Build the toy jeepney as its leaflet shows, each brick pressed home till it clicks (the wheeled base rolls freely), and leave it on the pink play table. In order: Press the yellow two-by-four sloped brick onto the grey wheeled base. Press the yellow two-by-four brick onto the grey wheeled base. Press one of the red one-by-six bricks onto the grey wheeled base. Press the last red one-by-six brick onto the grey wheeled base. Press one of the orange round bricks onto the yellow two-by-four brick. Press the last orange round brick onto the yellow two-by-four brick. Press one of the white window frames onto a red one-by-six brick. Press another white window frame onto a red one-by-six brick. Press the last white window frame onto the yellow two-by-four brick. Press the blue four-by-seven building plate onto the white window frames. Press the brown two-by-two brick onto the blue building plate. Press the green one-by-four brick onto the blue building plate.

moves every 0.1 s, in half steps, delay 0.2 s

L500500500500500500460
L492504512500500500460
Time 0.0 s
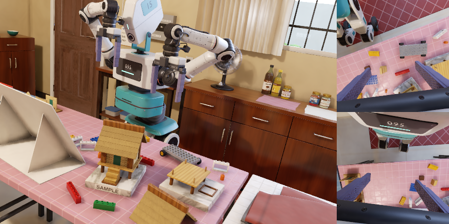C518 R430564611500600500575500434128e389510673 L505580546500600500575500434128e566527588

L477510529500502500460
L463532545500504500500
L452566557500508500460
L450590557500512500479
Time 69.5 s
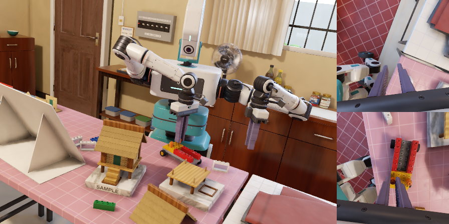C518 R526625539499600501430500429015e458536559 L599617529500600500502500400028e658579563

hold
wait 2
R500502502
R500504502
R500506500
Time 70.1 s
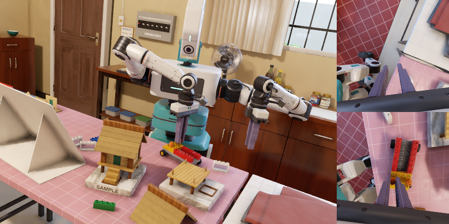C518 R526625539499600501430500429015e458536559 L599617528500600500502500400028e658579563

hold
R500506500
R500510500
R498512502500500498500
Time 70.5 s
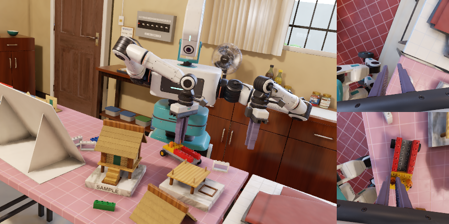C518 R526626539500600501430500429015e458536558 L599617529500600500502500400028e658579563

hold
R498508502500500500500
hold
hold
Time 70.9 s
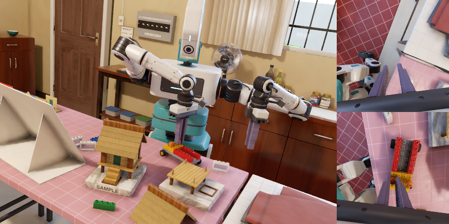C518 R526627539500600500430501429015e457537558 L599617529500600500502500400028e658579563

R500506500 L480488489500502500509e481508465
R500502500 L461478481500506500500e468500441
R500500500500500500513 L437484468500512500500e454492425
R500500500 L407504455500518500500e435496408
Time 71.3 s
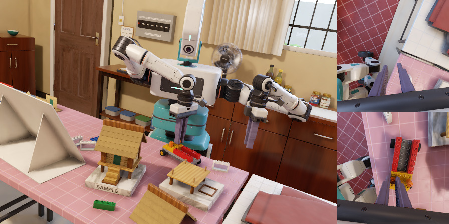C518 R526627539500600500430500429015e457537558 L594615526500600500500500400035e655580557

L395526451500522500500e427496412
L405544455500520502500e442492438
R500500500 L435550468500514502500e463494465
L468546485e484500488
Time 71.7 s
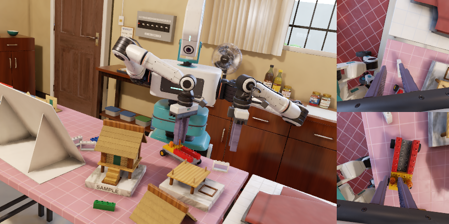C518 R526627539500600500430500429028e457537559 L574619516501600501485501401037e640578538

R500488500 L490532496e502508502
R500468500 L498516500498500502500
R488458500500500500540
R462466497500500500540
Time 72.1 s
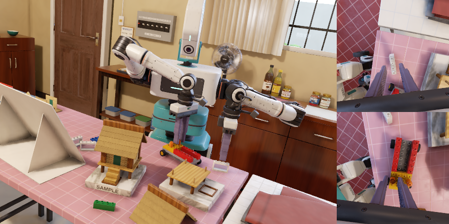C518 R526623539500600500430500429028e457535559 L570626514501600500482501402037e638579537

R432476494500498500540
R404484493500496500540
R388492493500494500523e407506543
R382496493500492500500e409510549
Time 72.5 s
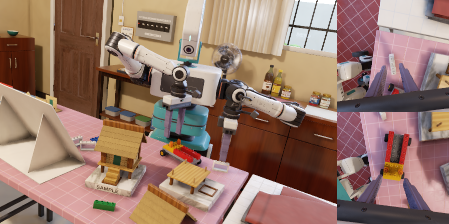C518 R512617538501600500431500428080e443534565 L570626514500600500482500402037e638579537

R384498493500492502500
R384500493502492502500
R384502491502490502500
R384502491500490502500
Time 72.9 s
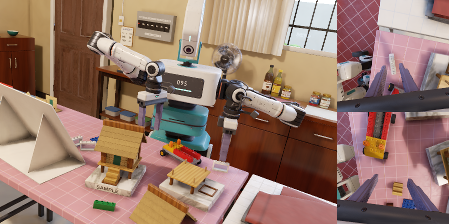C518 R486617536501600500436500424084e423538576 L570626514500600500482500402037e638579537

R384502491500492502500e442524558
R384504491500492502500e450524557
R384506493500492502500e456528553
R384508491500492502500e462528551
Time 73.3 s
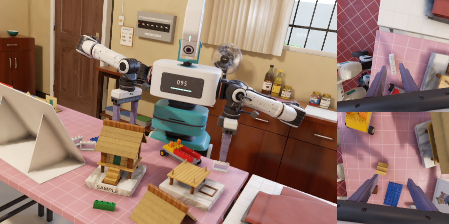C518 R460617534501600500441500419084e409544589 L570626514500600500482500402037e638579537

R384510491500492502500e471528543
R384512491500492502500e475528539
R392516493500494502500e481522531
R402522493
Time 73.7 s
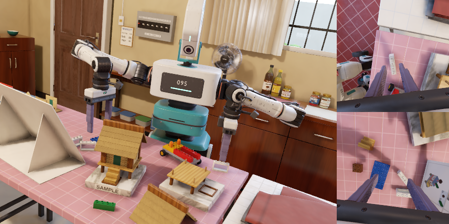C518 R434620532501600500447500415084e401551600 L570626514500600500482500402037e638579537

R426524494500498502500
R460526497
R484522498
hold
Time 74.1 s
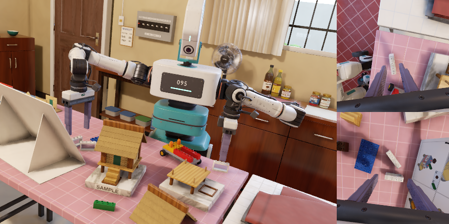C518 R418625531501600500448501414084e399555603 L570626514500600500482500402037e638579537

hold
hold
hold
hold
hold
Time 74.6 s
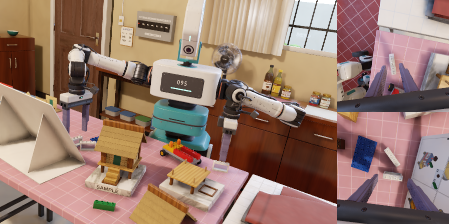C518 R418626530500600500448500415084e399556603 L570626514500600500482500402037e638579537

hold
L500514500
L502528500
L502530500
L500524500
L500520502
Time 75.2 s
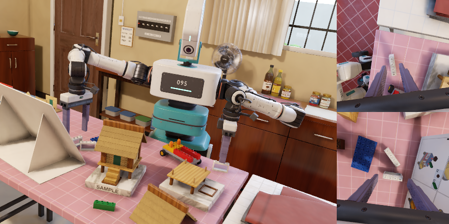C518 R418626530500600500448500415084e399556603 L570630514500600500482500402037e639581537

L500520500
L500520500
L500520500
L500516500
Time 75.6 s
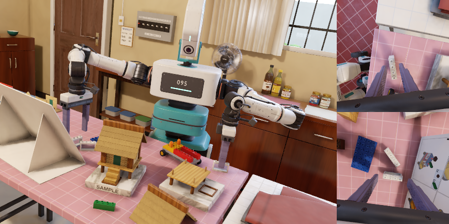C518 R418626530500600500448500415084e399556603 L570635514500600500482500402037e639583538

L500510500
L500506500
hold
hold
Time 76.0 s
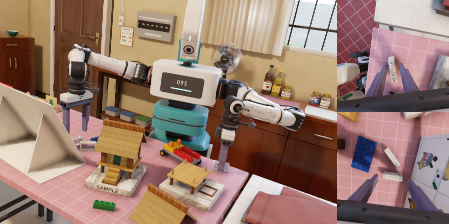C518 R418626530500600500448500415084e399556603 L570638514500600500482500402037e640584538

hold
L500500500500500500464
hold
hold
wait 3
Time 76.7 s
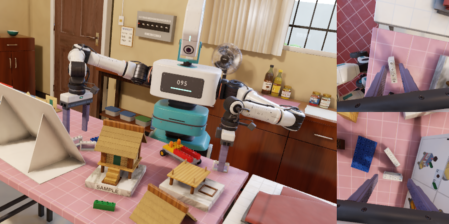C518 R418626530500600500448500415084e399556603 L570638514500600500482500402015e640584538

hold
hold
L500482500500502500500
L498452500500506500500
L482428505500518500500e479470479
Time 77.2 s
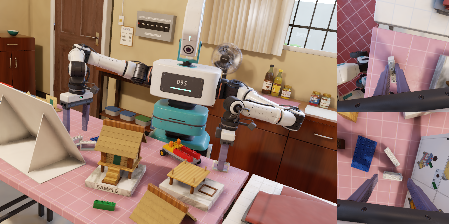C518 R418626530500600500448500415084e399556603 L570638515500600500482500402015e640583538

L460418515500536500500e463448467
Re500502500 L437426522500550500500e449432461
R500500500 L421448528502556500500e435432460
L413474529502552500500e427458460
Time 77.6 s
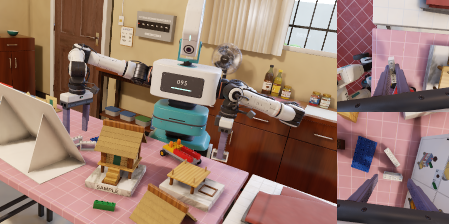C518 R418626530500600500448500415084e399556603 L564622516500600500463500407015e632573532

L413498529500542500500e423486462
L433516522500528502500e443500474
L464528511500512502500
L488526504
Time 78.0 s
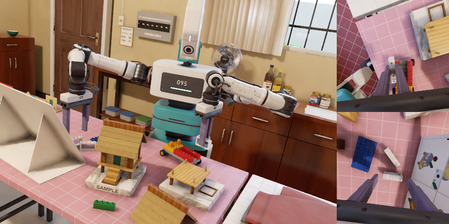C518 R418626530500600500448500415084e399556603 L545618523501600500432501427015e617567524

L498514502500500502500
hold
hold
L500504500
